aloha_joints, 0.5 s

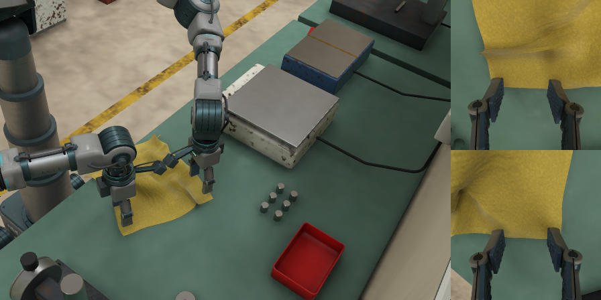R joints 47 24 -70 90 52 -90 -5, 452 -82 33, 0 1 -100, 90 -44 -1, 51. L joints 63 22 -86 72 68 -76 -61, 534 113 33, 0 0 -100, -93 38 0, 53. Torso joints 509. Base. Camera 946 -525 941, -34 61 -72, 81 58 11
[1.108, 0.387, -1.509, 1.251, 1.186, -1.325, -1.059, 0.55, 0.824, 0.414, -1.216, 1.573, 0.900, -1.564, -0.079, 0.53, 0.509, 0.000, 0.000, 0.000]

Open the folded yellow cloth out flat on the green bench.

[1.071, 0.366, -1.516, 1.212, 1.166, -1.282, -1.075, 0.55, 0.802, 0.390, -1.231, 1.515, 0.872, -1.514, -0.099, 0.53, 0.509, 0.000, 0.000, 0.000]
